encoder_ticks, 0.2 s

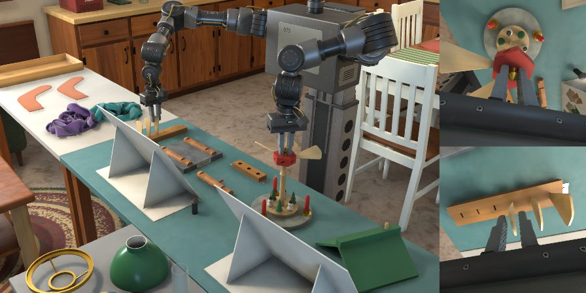R joints 101 46 -125 89 -63 8 -136, 540 -417 101, 0 0 -100, 100 -3 0, 20. L joints 118 35 -126 99 -68 20 30, 544 312 235, 0 0 -100, 86 -51 0, 15. Torso joints 726. Base. Camera 1530 1144 912, -58 -67 -46, -75 66 -1
3195,2571,626,3060,1331,2137,505,20,3396,2446,610,3174,1280,2273,2387,15,726,0,0,2048

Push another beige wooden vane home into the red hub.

3180,2574,644,3055,1324,2127,500,20,3393,2447,609,3175,1282,2270,2387,0,728,0,0,2048
